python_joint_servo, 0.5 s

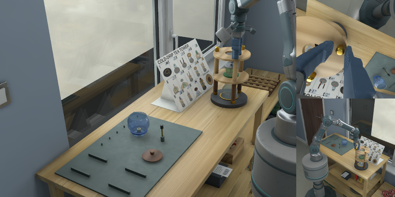R joints 41 21 99 0 60 -49, 428 -351 293, 0 -1 -100, -14 99 -1, 32. Torso joints 205. Base. Camera -195 1255 946, 52 -72 -46, -82 -57 -4
arm.servo_j([0.722, 0.367, 1.726, -0.004, 1.043, -0.856])
arm.gripper.move(0.032)
torso.move(0.205)
base.move(0.000, 0.000, 0.000)

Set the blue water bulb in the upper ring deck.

arm.servo_j([0.620, 0.317, 1.684, 0.028, 1.162, -0.767])
arm.gripper.move(0.026)
